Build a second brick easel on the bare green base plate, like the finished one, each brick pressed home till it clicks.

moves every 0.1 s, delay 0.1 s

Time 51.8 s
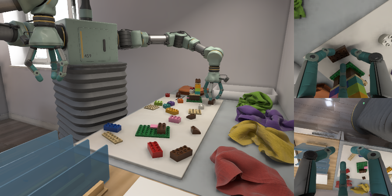C514 R425519406500600500574500567047t500469646i527516647m473516647e360480387 L599565526500600500450500413047t500531647i527484647m473484647e554481575

L498498499
hold
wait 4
L499501500
L498504500500501500500
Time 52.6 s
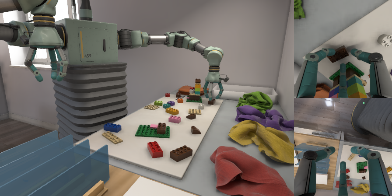C514 R425519406500600500574500567047t500469646i527516647m473516647e360480387 L598565526500600500450500413047t500531647i527484647m473484647e554481575

L498508500
L498511500
L499511501
L499508500500500499500
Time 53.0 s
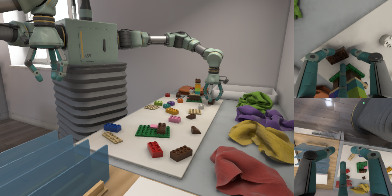C514 R425519406500600500574500567047t500469646i527516647m473516647e360480387 L598569525499600500450500414047t500531647i527484647m473484647e555482574

L499504500
hold
hold
hold
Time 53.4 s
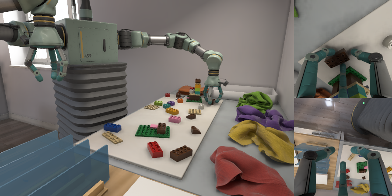C514 R425519406500600500574500567047t500469646i527516647m473516647e360480387 L598571525500600500449500414047t500531647i527484647m473484647e555483573

Lt500495500i496503500m505503500
hold
Lt500495500i496503500
Lt500495500i495502500m505503500
Lt500495500i495502500
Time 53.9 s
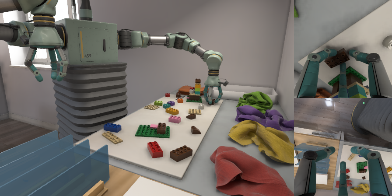C514 R425519406500600500574500567047t500469646i527516647m473516647e360480387 L598571525500600500449500414036t500525647i523487647m477487647e555483573

Lt500499500i498501499m502501499
Lt500496498i492504496m509505496
Lt500491495i485508492m515508492
L498495501t500487494i481510490m519510490
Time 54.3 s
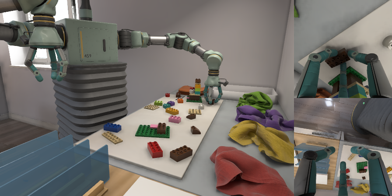C514 R425519406500600500574500567047t500469646i527516647m473516647e360480387 L598571525500600500449500414030t500521645i522489646m479490646e555483573

L498490501i480510490m520510489
L499480501m520509490
L499468500
L496459497i480508491
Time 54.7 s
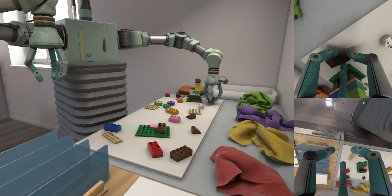C514 R425519406500600500574500567047t500469646i527516647m473516647e360480387 L598565525500600500449500414029t500520645i521490645m479490645e554481575

L491455492500499500500
L482462484501498500500
L474474474501497500500e502485490
L465488465501496500500
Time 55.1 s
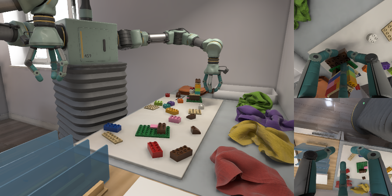C514 R425519406500600500574500567047t500469646i527516647m473516647e360480387 L593552520501600500451501413029t500520645i521490645m479490645e553475576

L460497458500496500500
L457502456500495500500
L455504455500495501500
L455504455500495501500
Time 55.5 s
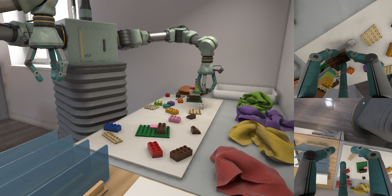C514 R425519406500600500574500567047t500469646i527516647m473516647e360480387 L581552507501600501456501410029t500520645i521490645m479490645e555474571

L455504455500495500500
L455504455500495500500
L455504455500495500500
L455504455500495500500
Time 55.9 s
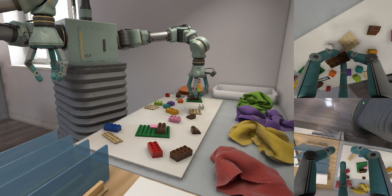C514 R425519406500600500574500567047t500469646i527516647m473516647e360480387 L563554488500600502462502407029t500520645i521490645m479490645e558474554

L456503455500495500500e500499448
L456503455500495500500e498502448
L456503455500495500500e495502446
L456504455500495500500i479507490m520507490
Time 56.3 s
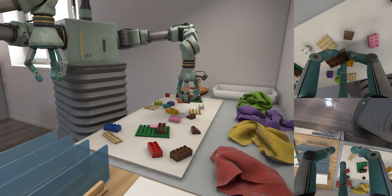C514 R425519406500600500574500567047t500469646i527516647m473516647e360480387 L547556471501600502468502405029t500520645i521490645m479490645e557474536

L456504455500495500500
L456504455500495500500
L456504456500495500500
L456504456500495500500
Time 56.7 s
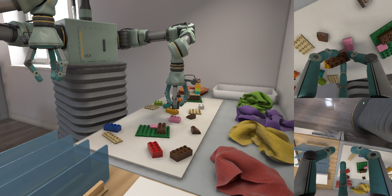C514 R425519406500600500574500567047t500469646i527516647m473516647e360480387 L531558454501600503474503403028t500520645i521489645m479490645e553476516

L456504456500495500500
L456504455499495500500
L456505456499495500500
L458506458499495500500
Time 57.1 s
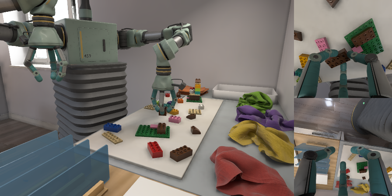C514 R425519405500600500574500567047t500469646i527516647m473516647e360480387 L515560438500600503480503402028t500520645i521489645m479490645e543480497

L462507462500496500500
L468509468500497500500
L475511475500497500500
L483511483
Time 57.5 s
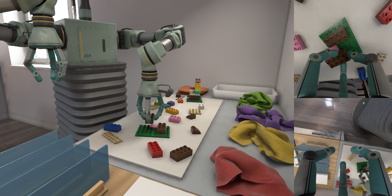C514 R425519405500600500574500567047t500469646i527516647m473516647e360480387 L503563425500600504485504401028t500520645i521489645m479490645e532484483

L490510491
L495506496
L498503500499500500500
Lm521507491
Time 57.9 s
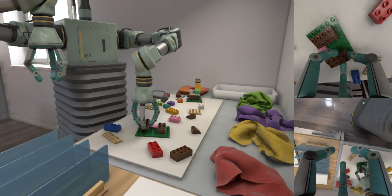C514 R425519406500600500574500567047t500469646i527516647m473516647e360480387 L500567422500600504486504401028t500520645i521489645m479490645e529486480

hold
hold
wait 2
L501499503
hold
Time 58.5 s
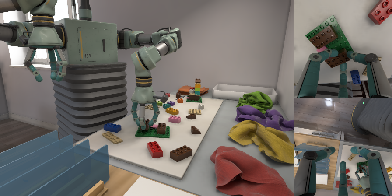C514 R425519405500600500574500567047t500469646i527516647m473516647e360480387 L500567422500600503486503401028t500520645i521489645m479489646e529486481

hold
Lt500491496i479507490m522507490
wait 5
L501501501501500500500
L501503500501501500500
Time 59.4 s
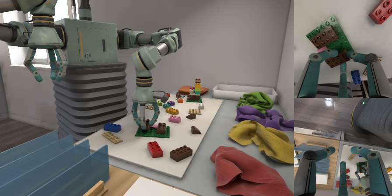C514 R425519406500600500574500567047t500469646i527516647m473516647e360480387 L500567422500600503486503401029t500520645i521489645m479489646e530486481

hold
L500501501
hold
L500500502
L500501501
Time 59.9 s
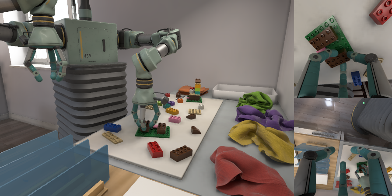C514 R425519405500600500574500567047t500469646i527516647m473516647e360480387 L500568422500600504485504401029t500520645i521489645m479489646e529487480

L500502501
L500503501
L500503502
L500503502
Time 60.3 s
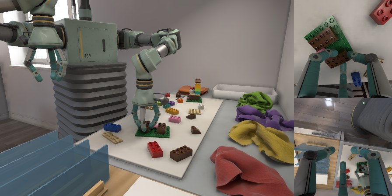C514 R425519406500600500574500567047t500469646i527516647m473516647e360480387 L500569422500600504485504401028t500520645i521489645m479489646e529488480

L500503502500500500500
hold
Li479506490m523507489
hold
hold
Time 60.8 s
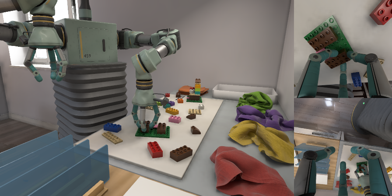C514 R425519406500600500574500567047t500469646i527516647m473516647e360480387 L500569422501600504485504401028t500520645i521489645m479489646e528488480

Lm522506490
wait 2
L500500502
L500498502
L500497502
L500497502
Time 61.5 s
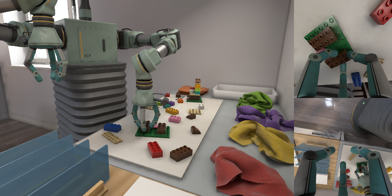C514 R425519405500600500574500567047t500469646i527516647m473516647e360480387 L500569422501600505485505401028t500520645i521489645m479489646e528488480

L500496502
L500496502
hold
hold
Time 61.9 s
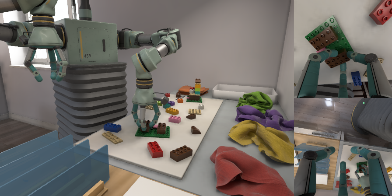C514 R425519406500600500574500567047t500469646i527516647m473516647e360480387 L500568422500600504485504401028t500519645i521489645m479489646e529487480

hold
hold
Lt500492497m523507489
hold
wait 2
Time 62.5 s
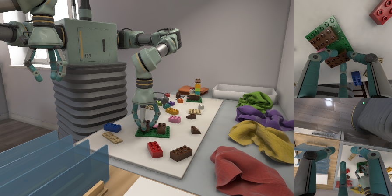C514 R425519405500600500574500567047t500469646i527516647m473516647e360480387 L500568422500600504485504401028t500519645i521489645m480489646e529487480

L499499501500500501500
hold
L500500501
L500501501
L500503502
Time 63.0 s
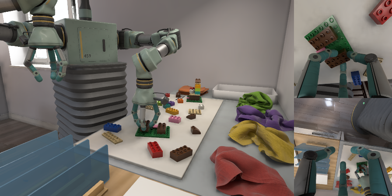C514 R425519405500600500574500567047t500469646i527516647m473516647e360480387 L500568422500600504485504401028t500519645i521489645m480489646e529487480

L499503502
L500503502
hold
hold
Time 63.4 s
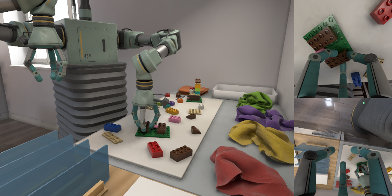C514 R425519406500600500574500567047t500469646i527516647m473516647e360480387 L500569422500600504485504401028t500519645i521489645m480489646e529488480

L500500502t500494498i484506494m517506493
L500499502t500498499i494502498m506502498
L500498501t500501500i501500500m499500500
L500497501t500502500i501499500m498499500
L500493502498500500500t500503500i502498500m498498500
L500488502t500504500i502498500m498498500
L500483502497500500500t500503500
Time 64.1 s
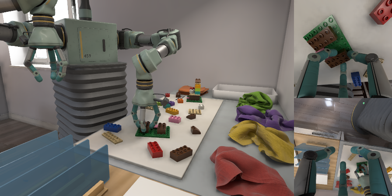C514 R425519405500600500574500567047t500469646i527516647m473516647e360480387 L500568422500600504485503401035t500522645i524487646m477488646e530487481

L500481501497500499500t500503500
L500486502t500504501m499499500
Lt500504501m499499500
Li501499501
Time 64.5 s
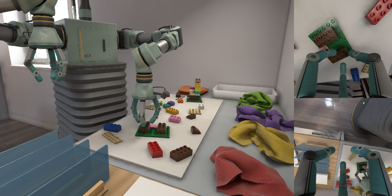C514 R425519406500600500574500567047t500469646i527516647m473516647e360480387 L500563422500600501485501401039t500526645i525486646m475486646e531484482

L500498501t500502501
hold
Lt500497500i497501500m503501500
L500499503t500495500i495502500m504502500
L500499504t500495500
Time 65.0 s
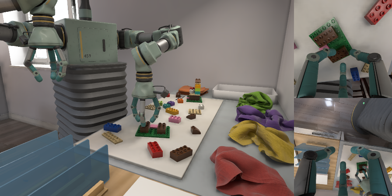C514 R425519405500600500574500567047t500469646i527516647m473516647e360480387 L500563422500600501485501401038t500527646i524486647m477487646e531484482

L501499506t500495500i496502500m504502500
L501499508t500495500i496503500m504502500
L501499509t500495500i496503500m504502500
L501498509t500495500i496503500m504502500
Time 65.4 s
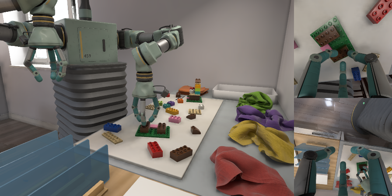C514 R425519405500600500574500567047t500469646i527516647m473516647e360480387 L500563424500600501485501401027t500520647i519489647m481489646e532483483

L501498507t500495500i495502500m504502500
L501498506t500495500i495502500m504502500
L500499504t500495500i495502500m504502500
Lt500495500i495503500m504502500
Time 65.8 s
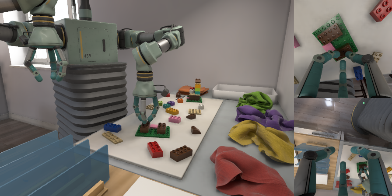C514 R425519406500600500574500567047t500469646i527516647m473516647e360480387 L501563426500600501485501401016t500514647i514492647m485491646e533483485

Lt500495500i495503500m504503500
Lt500495500i495503500m504503500
L500501501t500495500i495503500m504503500
L500502501t500495500i495503500m504502500
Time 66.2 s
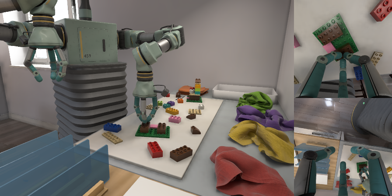C514 R425519405500600500574500567047t500469646i527516647m473516647e360480387 L501563426500600501485501401004t500508647i508495647m490494647e533483485

L500503501t500496500i495503500m504502500
L500504501499500500500i496503499m505502500
L500506502m505503499
L500508503t500495497i493505496m505503497
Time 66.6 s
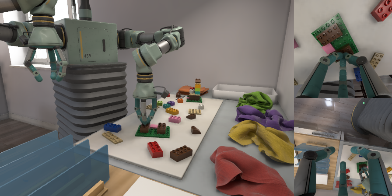C514 R425519405500600500574500567047t500469646i527516647m473516647e360480387 L501564425500600500485500401000t500507648i506495648m493496648e533484485

L500511503t500494497i493505496m505503497
L500515503t500491496i490507494m508505495
L500517503t500490495i489507493m509506494
L500517503t500489495i488508493m510506494
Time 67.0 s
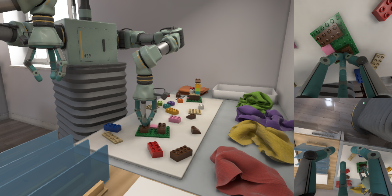C514 R424519406500600500574500567047t500469646i527516647m473516647e360480387 L501566425501600499485499401000t500507648i505496647m493495646e533486484

Lt500488494i488508492m511507494
Li487509492m511508494
L500516504501500501500t500487493i486510491m512508493
Lt500486493i485510490m513509492
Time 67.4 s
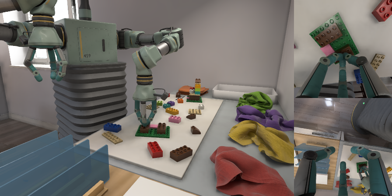C514 R424519406500600500574500567047t500469646i527516647m473516647e360480387 L501566425501600499485499401000t500506647i504496647m494495646e533486484

Lt500485492i484511489m514510491
L500514504t500486492
R505499499500501500500 L500504503t500495495i493506494m506505495
R512500497500502500500 L500494502t500512499i510496499m491496500
R524502494500504500500 L501488504t500524500i522489500m480490501
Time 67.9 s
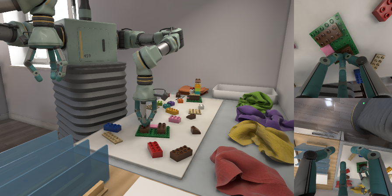C514 R425519405500600500575500567047t500469646i527516647m473516647e362480387 L501566425500600500485500401000t500507647i504496646m494495645e533486484

R533503492500506500500 L503483509t500521501i522488501m480489502
R543506491499508500500 L506480520t500515500i516491501
R550509489499510500500 L509476530
R554512487499511500500 L513472540
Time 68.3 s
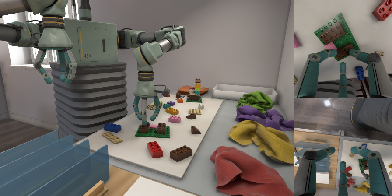C514 R436521402500600500579500562047t500469646i527516647m473516647e371481385 L502562428500600500485500401042t500529647i525486646m475486647e535482487

R555514485500511500500 L516469547
R555515485500510500500 L518469552
R554517485499510499500 L519469554
R553520486499510499500 L519471555
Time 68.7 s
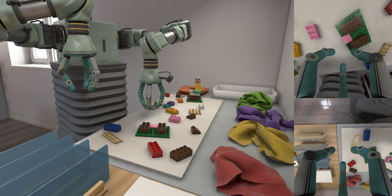C514 R458527396499600501587500549047t500469646i527516647m473516647e393484384 L508550446500600499485499401047t500532646i527484646m473484647e547472505

R552521486499510499500 L519472555
R552523486499510500500 L519474556
R551524486499509500500 L519476556
R547524487499509499500 L519479557
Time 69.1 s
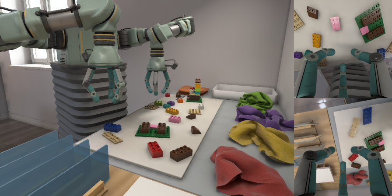C514 R477535390499600500593501538047t500469646i527516647m473516647e411489387 L515540465500600499485499401047t500532646i527484646m473484647e554466526

R542523489500508499500 L519481557
R534520491500507499500 L517483554
R527516492499505499500 L515486548
R518511495499504499500 L512489539
